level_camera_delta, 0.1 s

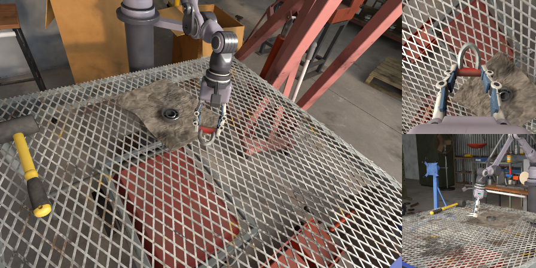R 82 463 475, -2 98 -21, -99 1 11, 49. Camera 553, 10 72 69, 99 -13 0

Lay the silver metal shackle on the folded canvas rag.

R494500553501503500490
